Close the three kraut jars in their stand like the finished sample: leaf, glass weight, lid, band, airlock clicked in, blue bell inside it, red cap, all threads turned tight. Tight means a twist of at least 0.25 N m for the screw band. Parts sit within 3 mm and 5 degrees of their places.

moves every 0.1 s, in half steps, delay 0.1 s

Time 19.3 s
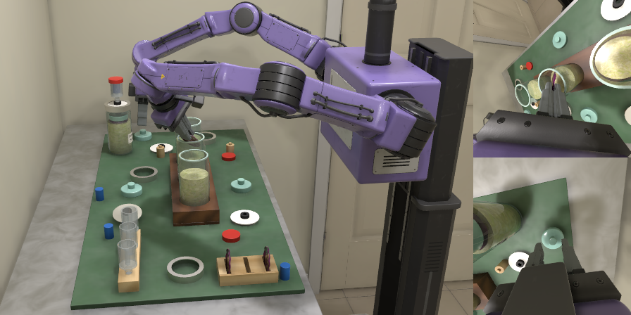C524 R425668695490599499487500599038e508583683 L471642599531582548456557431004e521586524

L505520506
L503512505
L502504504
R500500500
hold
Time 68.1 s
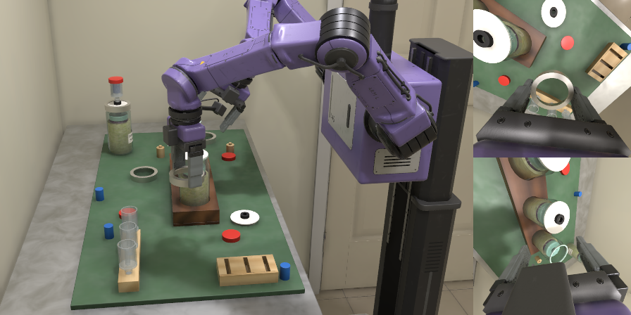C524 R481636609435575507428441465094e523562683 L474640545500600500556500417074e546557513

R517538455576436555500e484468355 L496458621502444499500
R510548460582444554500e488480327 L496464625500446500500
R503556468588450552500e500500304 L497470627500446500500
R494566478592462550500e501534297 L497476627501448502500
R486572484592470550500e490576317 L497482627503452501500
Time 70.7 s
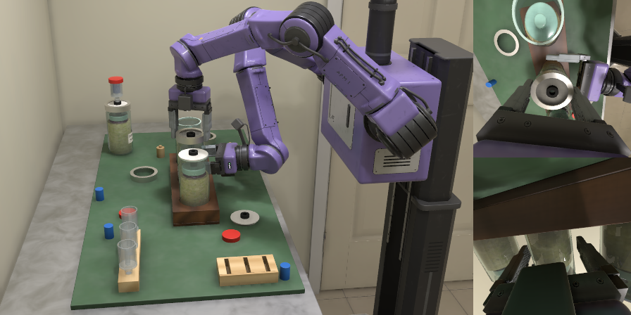C524 R468659601401511508492500400094e509580636 L472643601500600500597500478074e536563552

hold
hold
R500500500500500500492 L500504500500522500500
R499500498500500500486 L500504500500550500500
L500504500500584500500e480514472
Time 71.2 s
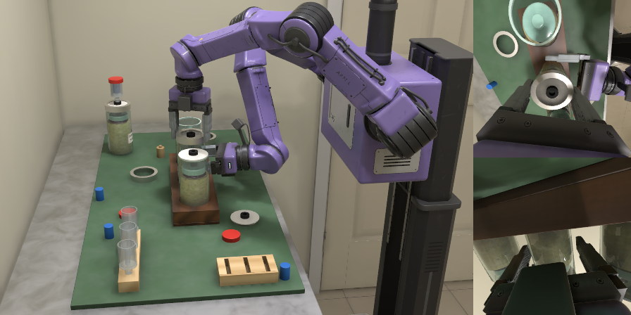C524 R468659601401510508492500400080e509580636 L472643601500600500594500466074e535564552

R499500498500500500497 L500504500500606500500
L500504500500618500500
R500500500500500500496 L500504500500624500500e473526462
L500504500500624500500
R499500498500500500494 L500504500500626500500
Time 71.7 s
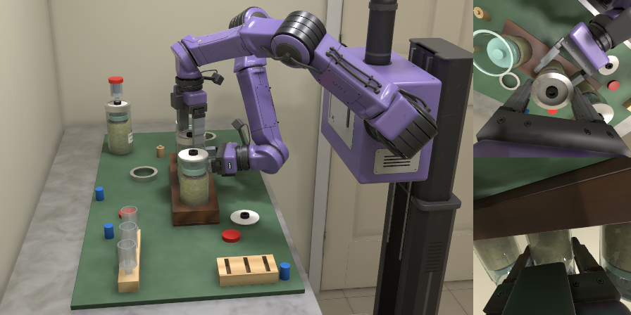C524 R468659601401510508492500400074e509580636 L472643600500600500532500405074e530568544

L500504500500624500500e473534466
R500500500500500500490 L500504500500624500500
R499500498500500500490 L500504500500624500500
R499500498500500500490 L500504500500626500500e477540473
L500504500500626500500
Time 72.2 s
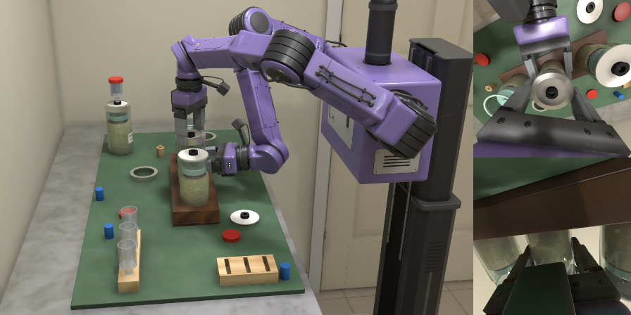C524 R468659601401510508492500400073e509580636 L472644601500600500439500420074e525576537

L500504500500624500500
L500504500500624500500e481540482
L500504500500624500500
L500504500500626500500e482546484
L500504500500626500500
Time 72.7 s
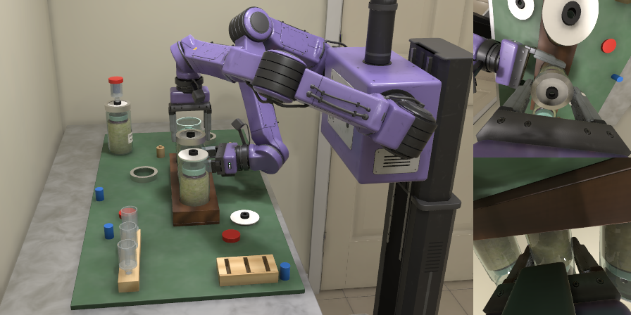C524 R468659601401511508492500400073e509580636 L472644600500600500401500516074e521584533

L500504500500626500500e484546490
L500504500500624500500
L500504500500624500500e488546492
L500504500500624500500
L500504500500624500500e489548496
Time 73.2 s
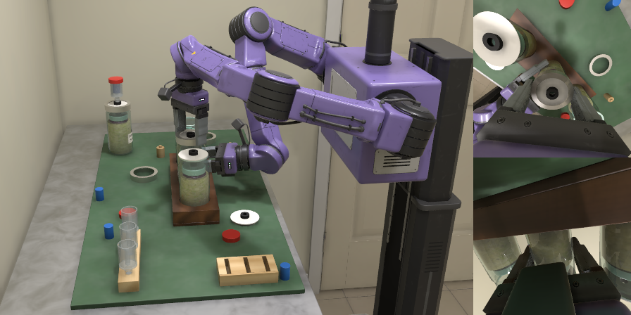C524 R468659601401511508492500400073e509580636 L472644600500600500458500591074e518594531

L500504500500626500500
L500504500500626500500e491548500
L500502500500622500500
L500502500500604500500
L500500500500582500513e498530501
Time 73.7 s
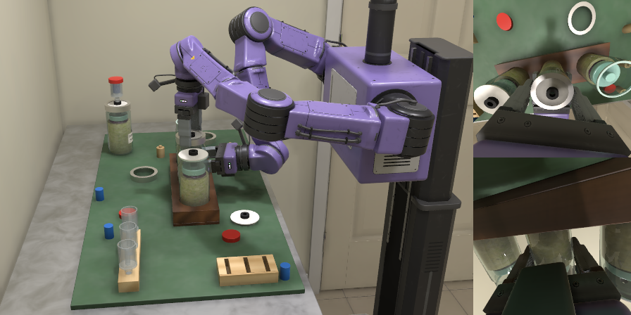C524 R468659601401511508492500400073e509580636 L472644600500600500540500592074e516603531

L500498500500548500500
L500498500500522500500
hold
hold
hold
L500500500500476500500
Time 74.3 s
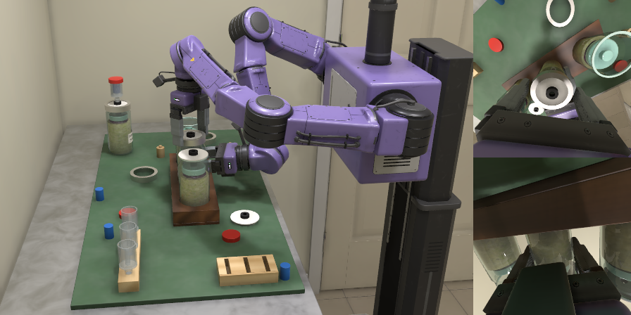C524 R468659601401511508492500400073e509580636 L472644601500600500559500581087e516605531

L500500500500450500500
L500500500500418500500e505472496
L499500498500398500500
L499500498500386500500e505466497
L499500498500384500500
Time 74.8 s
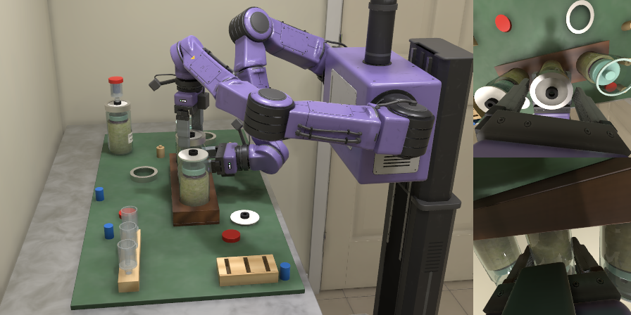C524 R468659601401511508492500400073e509580636 L472644601500600500509500600087e517599531

L500500500500382500500e507464501
L500500500500382500500
L500498500500382500500e512462501
L500498500500382500500
L500500500500382500500e511464506
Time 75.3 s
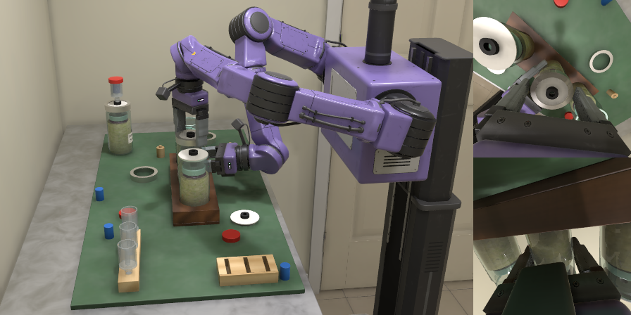C524 R468659601401511508492500400073e509580636 L472644601500600500420500559087e519590531

L499500498500382500500
L499500498500382500500
R500500500 L500500500500384500500e514466511
L500500500500400500500
L500500500500422500500
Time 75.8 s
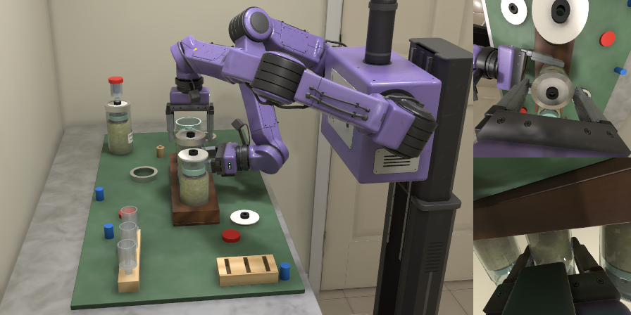C524 R468659601401511508492500400073e509580636 L472644601500600500404500473087e522582534

L500498500500454500500
L500498500
hold
L500500500502500499493
hold
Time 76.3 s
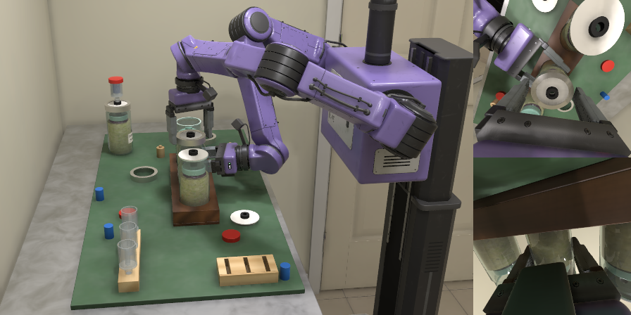C524 R468659601401511508492500400073e509580636 L472644600500600500411500454085e523580535

L500500500500500500500
hold
L500500500500500500460
L500500500500500500460
L500500500500500500490
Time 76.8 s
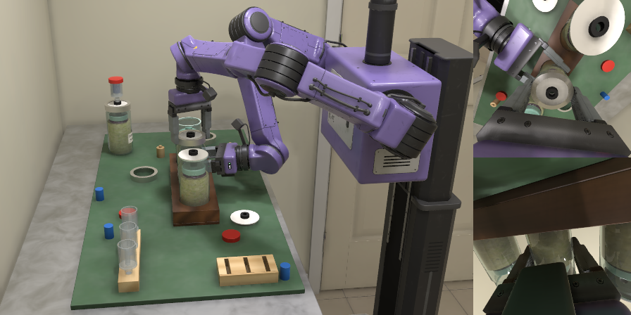C524 R468659601401511508492500400073e509580636 L472644601500600500411500454075e523580535

L500500500500500500490
L500500500500512500490
L500500500500536500500
L500500500500564500500e490522489
L500500500500590500500
L500500500500606500500e486538484
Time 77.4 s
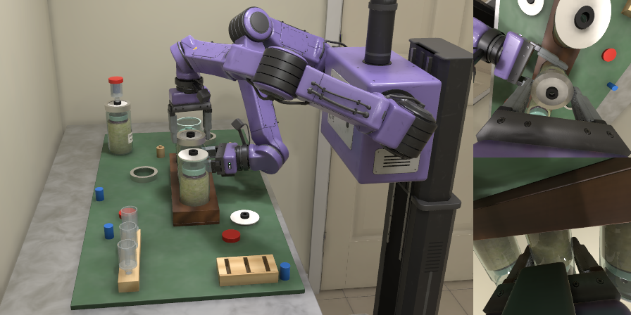C524 R468659601401511508492500400073e509580636 L472644601500600500401500486075e521583533

L500500500500614500500
L500500500500616500500
L500500500500616500500e489540490
L500500500500614500500
L500500500502614499500e488546492
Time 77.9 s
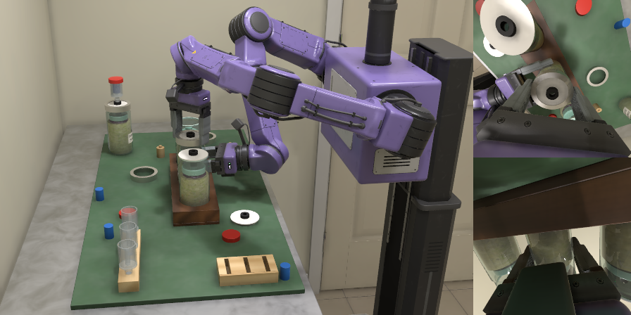C524 R468659601401511508492500400073e509580636 L472644600500600499435500576075e519591531

L500500500502614499500
L500500500500616500500
L500500500500616500500e492540502
L500500500500616500500
L500500500500614500500
